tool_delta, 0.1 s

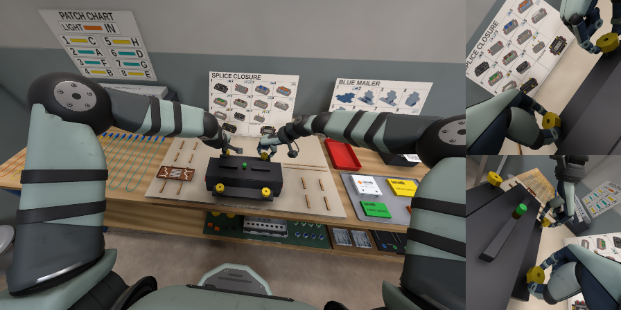R 132 480 419, 0 100 0, -89 0 46, 12, tips 12 23 104, 13 58 105, 6 37 56, -9 34 51. L -30 480 436, -1 100 0, -21 0 -98, 13, tips 14 -21 104, 13 -56 105, 5 -37 56, -8 -34 50. Base. Head 6 49. Camera 583, 0 75 66, 100 0 0

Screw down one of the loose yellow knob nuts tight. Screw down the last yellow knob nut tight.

R500500500500500539488t502513496i502486496m500500499r500500499 L499499499501501553487t500485496i502514496m500500498r500499498 B500500500
